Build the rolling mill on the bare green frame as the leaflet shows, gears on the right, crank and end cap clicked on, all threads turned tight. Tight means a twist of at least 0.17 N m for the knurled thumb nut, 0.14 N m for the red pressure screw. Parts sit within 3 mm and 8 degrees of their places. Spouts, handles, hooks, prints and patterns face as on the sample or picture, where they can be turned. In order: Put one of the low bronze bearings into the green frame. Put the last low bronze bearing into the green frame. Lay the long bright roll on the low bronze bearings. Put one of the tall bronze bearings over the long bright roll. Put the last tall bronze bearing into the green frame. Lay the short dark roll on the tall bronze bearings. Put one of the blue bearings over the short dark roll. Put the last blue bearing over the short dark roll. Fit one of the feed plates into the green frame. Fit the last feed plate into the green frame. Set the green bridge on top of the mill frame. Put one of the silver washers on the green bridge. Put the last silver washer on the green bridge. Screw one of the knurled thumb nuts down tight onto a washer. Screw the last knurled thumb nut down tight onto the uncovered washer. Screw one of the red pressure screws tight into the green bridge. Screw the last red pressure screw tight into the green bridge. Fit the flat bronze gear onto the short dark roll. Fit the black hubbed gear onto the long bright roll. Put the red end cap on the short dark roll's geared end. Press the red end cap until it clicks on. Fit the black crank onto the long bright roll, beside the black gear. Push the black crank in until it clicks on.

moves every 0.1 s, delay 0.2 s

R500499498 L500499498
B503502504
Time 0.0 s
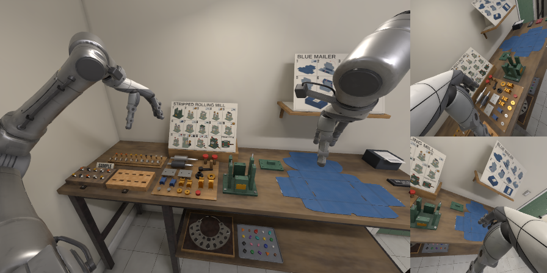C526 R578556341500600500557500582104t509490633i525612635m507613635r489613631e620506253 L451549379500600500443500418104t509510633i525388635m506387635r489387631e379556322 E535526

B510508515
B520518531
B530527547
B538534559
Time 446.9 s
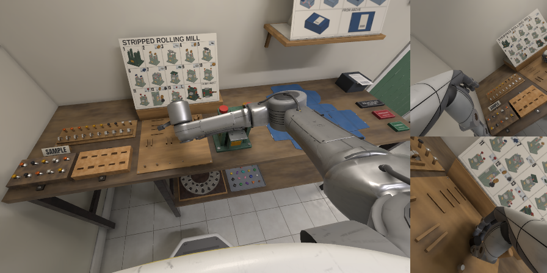C551 R477646379517598507469499595018t516532634i526566635m507567635r489543566e564582339 L360540305500600500516500401104t509510633i525388635m506387635r489387631e348548216 E491551

R501490499t502519494i498490496r500501497e500492503
R503481501500500502500t502519494i498489496m500491496e504488504
R514474505498500507500t502521493m500490495r500501498e523488502
R528470509496501512500t502522493i498488497e542488499
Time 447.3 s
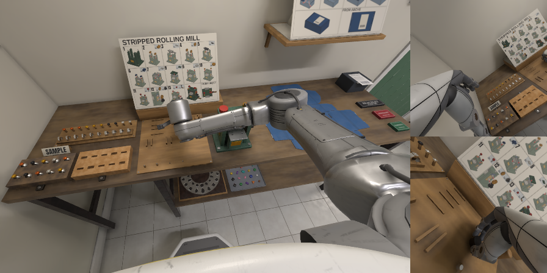C551 R477644379517598507468499595018t516532634i525566635m506566636r489544562e564581339 L360540305500600500516500401104t509510633i525388635m506387635r489387631e348547216 E491551

R539470512495502516500t502524492i498487496m500489495r500502499e556491493
R543472514495502518500t502524492e560492488
R544474515495502519500t502524492e560492483
R544475515494502520500t502524491e557492480
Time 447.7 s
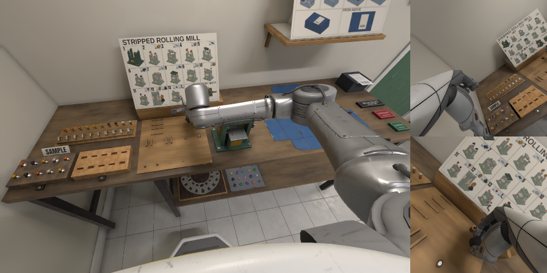C551 R487633383499600502470498595018t516532634i526566635m507566635r489546560e580577339 L360540305500600500516500401104t509510633i525388635m506387635r489387631e348548216 E491551

R544475514494502520500t502524491e553490478
R545475511494503519500t502524491m499488494e549490476
R545475509495503519500t502524492e546489474
R545476505495502520500t502524492e544486472
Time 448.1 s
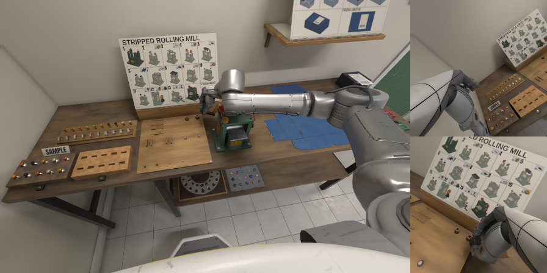C551 R503623389472596494473498596018t516532634i526566635m507567636r489547560e604573331 L360540305500600500516500401104t509510633i525388635m506387635r489387631e347548216 E491551

R546477502495502520500t502524492
R546476499495502519500t502524492
R547476496494502519500t502524492
R546476492494502519500t502524492
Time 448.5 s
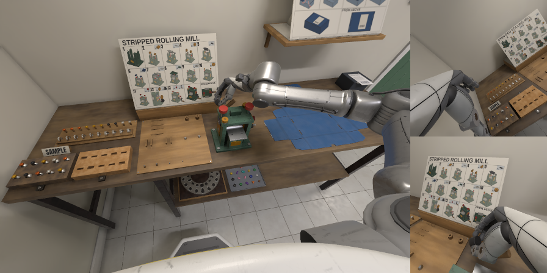C551 R520613391446584489477498597018t516532634i526566635m507566635r489547560e622568319 L360540305500600500516500401104t509510633i525388635m506387635r489387631e347548216 E491551

R547478488494502519500t502524492
R548478486494503519500t502524492i498488496e527476466
R548479483494503519500t502524492e525494462
R547480480494502520500t502524492e522510461
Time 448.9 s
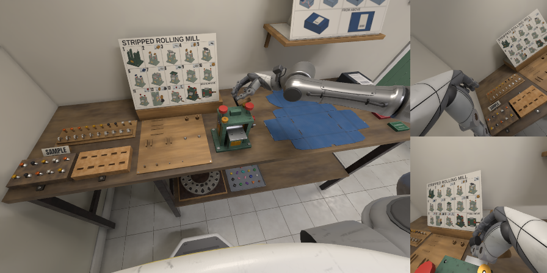C551 R538603387425565485480500598018t516532634i526566635m507566635r489547560e636557305 L360540305500600500516500401104t509510633i525388635m506387635r489387631e347548216 E491551

R547485478494501520500t502524492
R546491478494501520500t502524492
R544504478495500519500t502524492e510545462
R541520479495500518500t502524492e502564463
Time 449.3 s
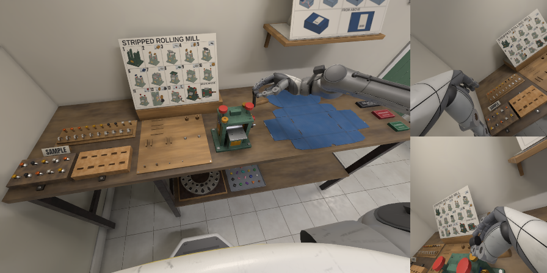C551 R556595380410541484484503599018t516532634i526566635m507566635r489547560e646557289 L360540305500600500516500401104t509510633i525388635m506387635r489387631e347548216 E491551

R530539485496500513500t502524492e493570472
R518553491498500508500t502524492e486562484
R506559496t502524492m499489495
R500559497499499501500t502524492
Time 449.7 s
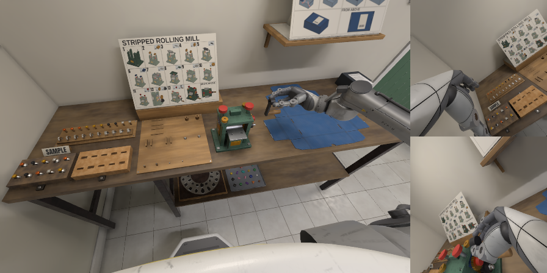C551 R570601374404522484485505599018t516532634i526566635m507566635r489547560e648578274 L360539305500600500516500401104t509510633i525388635m506387635r489387631e347548216 E491551

R494554497t502524492
R488544496t502524492
R483526496t502524492
R483509496t502524492
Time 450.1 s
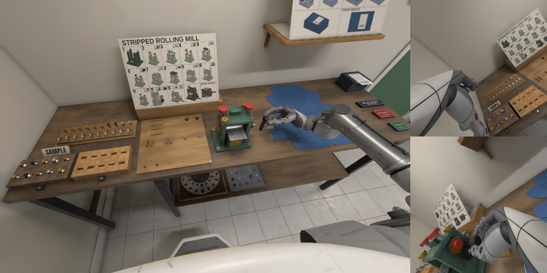C551 R570627373403518483484506599017t516532634i526566635m506566635r489547560e641596273 L360540305500600500516500401104t509510633i525388635m506387635r489387631e347548216 E491551

R488500497t502524492e501498502
Rt502524492
R500498499t502524492
Rt502524492
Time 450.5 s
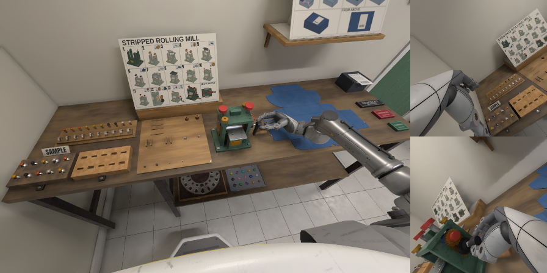C551 R564631372403519483484506599017t516532634i526566635m506566635r489547560e638601273 L360540305500600500516500401104t509510633i525388635m506387635r489387631e347547216 E491551

Rt502524492
Rt502524492
R500499499t502524492
Rt502524492
R499499498t502524492
Rt502524492
R500499499t502524492
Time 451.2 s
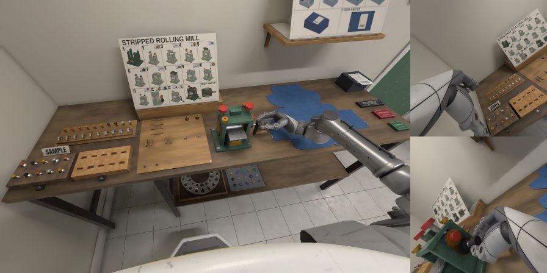C551 R564631372403519483484506599017t516532634i526566635m506566635r489547560e639600273 L360539305500600500516500401104t509510633i525388635m506387635r489387631e347547216 E491551

Rt502524492
Rt502524492
R498499500499500500500t502524492
R497500500498500500500t502524492
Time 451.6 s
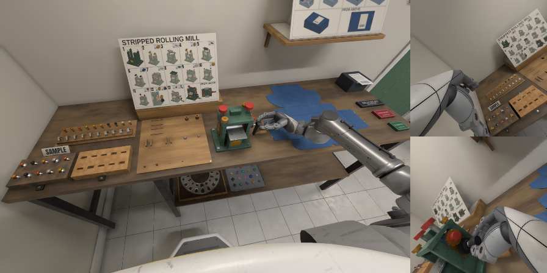C551 R564631372403519483484506599017t516532634i526566635m506566635r489547560e639600273 L360539305500600500516500401104t509510633i525388635m506387635r489387631e347547216 E491551

R495500500498500499500t502524492
R495499499t501524492
R494499498t501524492
R494499498t501524492
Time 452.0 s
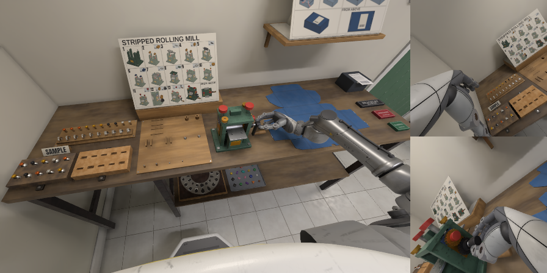C551 R563632372403519483484508598017t516532634i526566635m506566635r489547560e639600274 L360539305500600500516500401104t509510633i525388635m506387635r489387631e347547216 E491551

R494499498t501524492
R495499498t501524492
R496499498t501524492
R497499498t501524491
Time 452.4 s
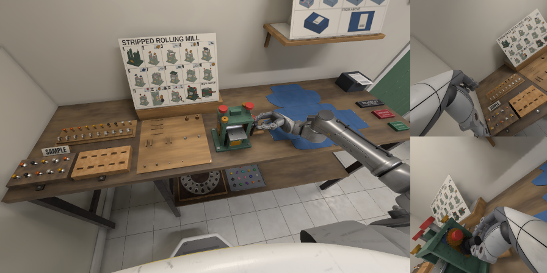C551 R560632372403519483484508598017t516532634i526566635m506566635r489547560e639599275 L360539305500600500516500401104t509510633i525388635m506387635r489387631e347547216 E491551

Rt501524491
Rt501524492
Rt501524492
R500499499t501524492
Rt501524492
Rt501524492
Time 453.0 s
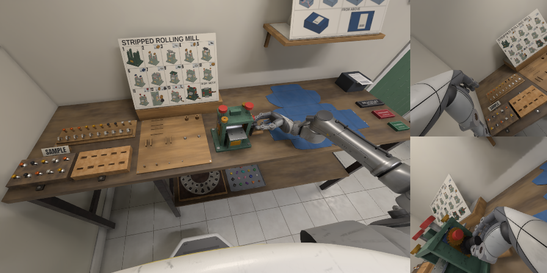C551 R560632372403519483484508598017t516532634i526566635m506566635r489547560e639599274 L360539305500600500516500401104t509510633i525388635m506387635r489387631e347547216 E491551

Rt501524491
R500499499t501524491
Rt501524492i497487495
Rt501524492
Rt501524492
Rt501518495i499491497m500492497
Rt500506498i500497499m500497499
Rt500500499i500501500m500501500
Rt500499500
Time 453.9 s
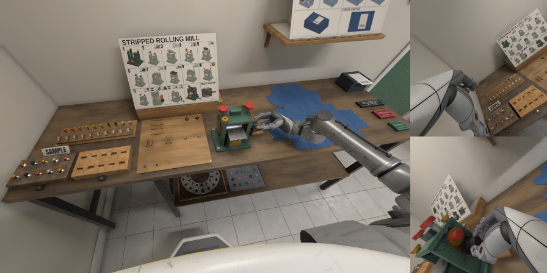C551 R560632372403519483484508598018t516532634i525566635m506566635r489547560e639600275 L360539305500600500516500401104t509510633i525388635m506387635r489387631e347547216 E491551

Ri500501500m500501500
Ri500501500m500501500
Rt500498500i500503500m500503500
Rt499494500i499508500m500508500r500499503
Rt499493500i500508500m500508500r500499506
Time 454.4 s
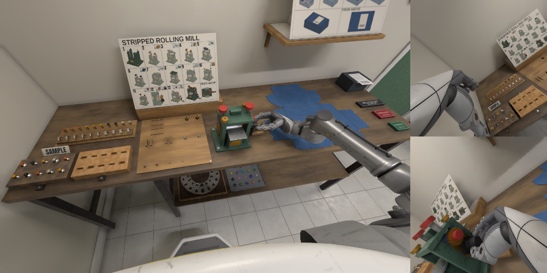C551 R560632372403519483484508598022t515530634i526568635m506569635r489547560e639600275 L360539305500600500516500401104t509510633i525388635m506387635r489387631e347547216 E491551

Rt499497500r500499506
Rm501502500r500499506
Rr500498505
R502499499
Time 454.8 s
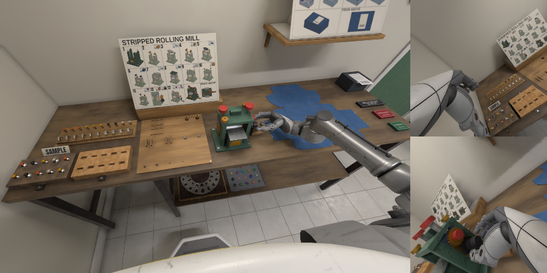C551 R560632372403519483484508598037t514524634i526576635m506577635r489545566e639600275 L360539305500600500516500401104t509510633i525388635m506387635r489387631e347547216 E491551

R506499500r500499502
R511499501500501501500t500502500i500498500m500498500
R512500500499501503500t501505500i500495500m500495500
R510501499499500505500i500495500m500495500
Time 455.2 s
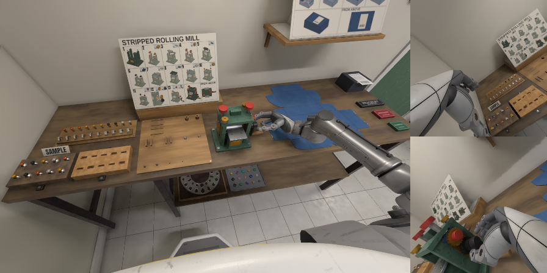C551 R561631372403519483484508598036t514524634i526577635m507577635r489543571e639599274 L360539305500600500516500401104t509510633i525388635m506387635r489387631e347547216 E491551

R507501500499500507500t501504500i500495500m500495500
R504501499499500507500t501503500i500495500m500495500
R503501499499500507500t500503500i500495500m500495500
R502501498499499507500t501503500i500494500m500495500
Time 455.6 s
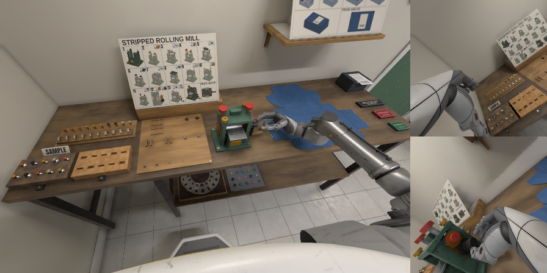C551 R565632372402511484484509598025t515530634i526570636m507571635r489543571e637603273 L360539305500600500516500401104t509510633i525388635m506387635r489387631e347547216 E491551

R502501499499500507500t501503500i500494500m500495500
R501501499499500506500t501504500i500494500m500495500
Ri500494500m500494500
R501499499t501504501i500494500m500494500
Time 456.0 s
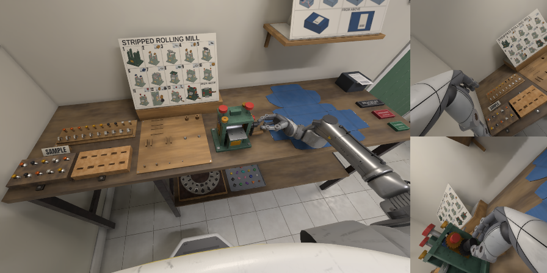C551 R565632372401502483483509598014t516533634i526563636m507564636r489543571e634608272 L360539305500600500516500401104t509510633i525388635m506387635r489387631e347547216 E491551

Ri500494500m500494500
Rt501505500
Rt501506499m500497499
Rt501506500
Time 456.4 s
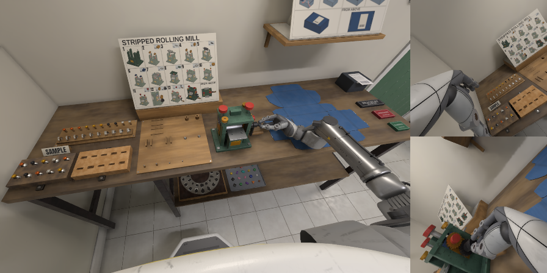C551 R566632372401500483483509598003t516538635i526556636m507557636r489543571e633609272 L360539305500600500516500401104t509510633i525388635m506387635r489387631e347547216 E491551

Rt501505500m500499500
Rt500503500
R500500499t500505498i499497498m500498499
R499500499t501508497i498496498m499496498r500500498
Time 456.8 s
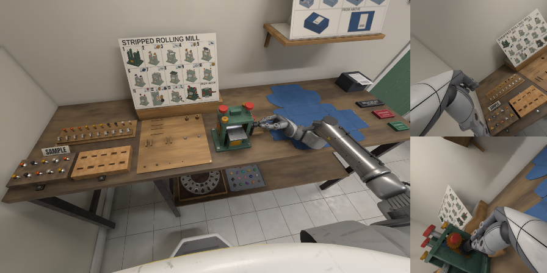C551 R566632372401500483483509598000t517543635i526555636m507555635r489543571e633609272 L360539305500600500516500401104t509510633i525388635m506387635r489387631e347547216 E491551

Rt501511496i498495497m499495497r500500497
Rt500503499i499498499m500499499r500500497
Rm500499500r500500497
Rr500500497
R499499499t500503499r500501498
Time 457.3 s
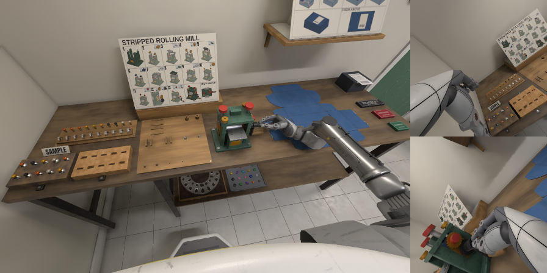C551 R565632372401500483483509598000t518545634i525555635m507553634r490543568e633609272 L360539305500600500516500401104t509510633i525388635m506387635r489387631e347547216 E491551

R497499499t500503499
R495499498t500503499
R494499498t500503499
R494499498t500503499
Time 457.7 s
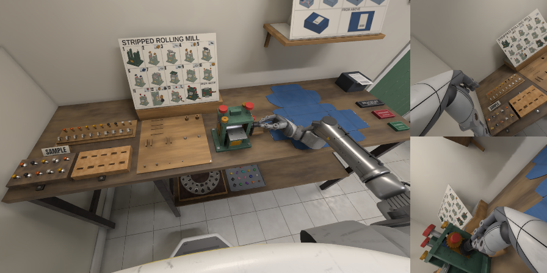C551 R565632372401500483483509598000t518545634i525555635m507554635r489544566e633609272 L360539305500600500516500401104t509510633i525388635m506387635r489387631e347547216 E491551

R494499498
R492499497t501509497i499495498m500497498
R490499497t502516494i498492497m499493496r500501499
R488499497t502519492i497490496m499492495r500501497
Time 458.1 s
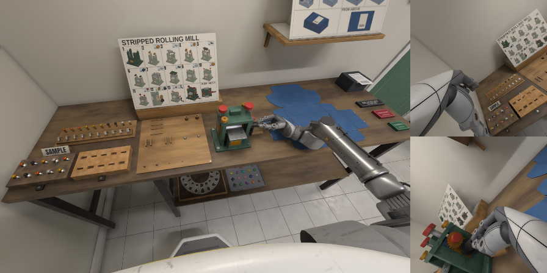C551 R563632372401500483483509598000t518544634i525555635m507553635r489544566e632609272 L360539305500600500516500401104t509510633i525388635m506387635r489387631e347547216 E491551

R486499496t502519492
R486499496t502518493r500501497
R498499499t502518493
Rt502518493r499501498
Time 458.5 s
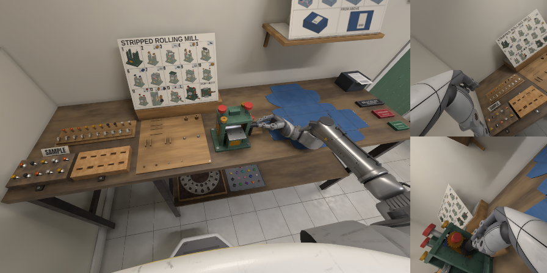C551 R562632372401500484484509598000t518546633i525554635m506550633r489545563e632610272 L360539305500600500516500401104t509510633i525388635m506387635r489387631e346547216 E491551

Rt502517493i498490496
Rt502517492
Rt502517493
Rt502517493
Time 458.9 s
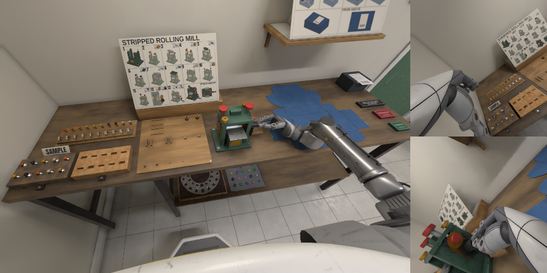C551 R563632372401500483483509598000t518546634i525554635m506550633r489546561e632610272 L360539305500600500516500401104t509510633i525388635m506387635r489387631e347547216 E491551

R499498498t501516494i497492497m500496498
R506497499t501507497i499496498m500499500r500501498
R515495501t500502498i500499499m500502501
R527492503t498489501i502511502m501515503r501499502
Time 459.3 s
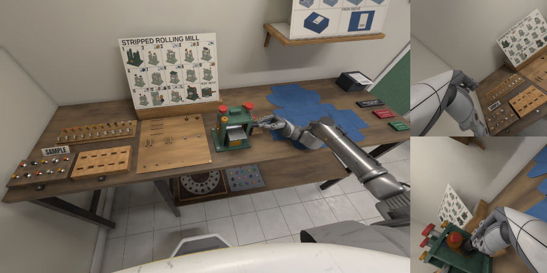C551 R563632372401500483483509598000t518547633i526554635m506550633r488546560e632610272 L360539305500600500516500401104t509510633i525388635m506387635r489387631e347547216 E491551

R535488503t495470502i503529503m501533504r501497508e503496500
R539482500t494461501i502538501m500534502r500497510e505495498
R539476497i498527498m500529498r500500507
R537470495i497515497m500515498r500499505
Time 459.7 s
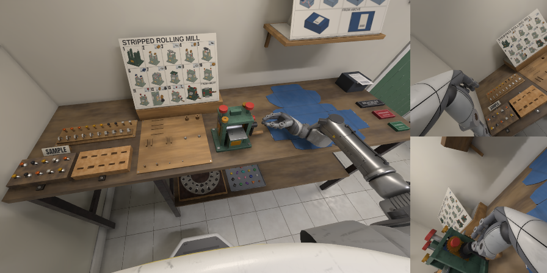C551 R572629373401500483483509598017t516534635i528568638m507568637r489545562e634608272 L360539305500600500516500401104t509510633i525388635m506387635r489387631e347547216 E491551

R532471494i498505499e509489495
R523478495t500499500e503497496
R514486497i499500500
R506493498
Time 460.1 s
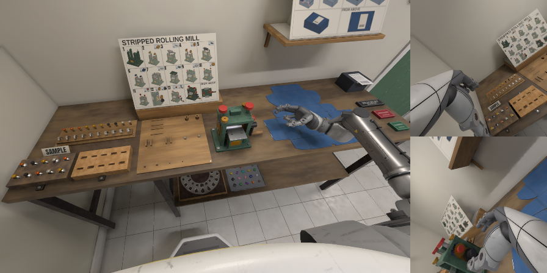C551 R587619372401501483483509598074t511506634i526596636m507596635r489543571e638603269 L360539305500600500516500401104t509510633i525388635m506387635r489387631e347548216 E491551

hold
R500499499
hold
hold
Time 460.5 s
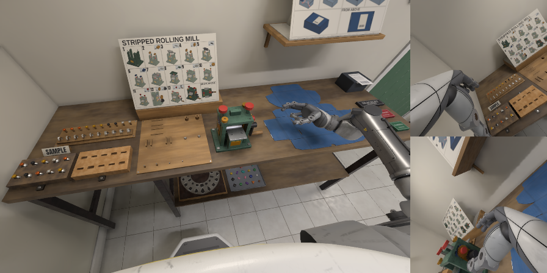C551 R591616371401500483483509598074t511506634i525596636m507596635r489543571e639603268 L360540305500600500516500401104t509510633i525388635m506387635r489387631e347548216 E491551

hold
hold
hold
R501499498
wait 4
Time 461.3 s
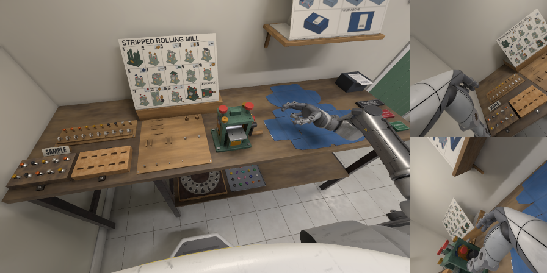C551 R591616371401500483483509598074t511506634i525596636m507596635r489543571e639603268 L360540305500600500516500401104t509510633i525388635m506387635r489387631e347548216 E491551

hold
hold
hold
hold
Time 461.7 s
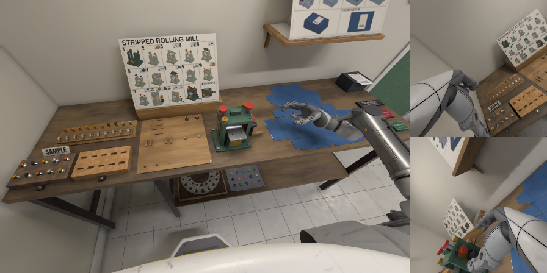C551 R591616371401500483483509598074t511506634i525596636m507596635r489543571e639603268 L360540305500600500516500401104t509510633i525388635m506387635r489387631e347548216 E491551

hold
hold
hold
hold
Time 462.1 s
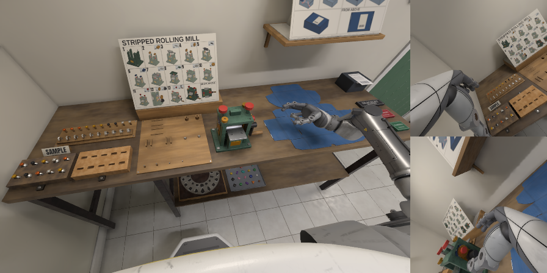C551 R591616371401500483483509598074t511506634i525596636m507596635r489543571e639603268 L360540305500600500516500401104t509510633i525388635m506387635r489387631e347548216 E491551

done
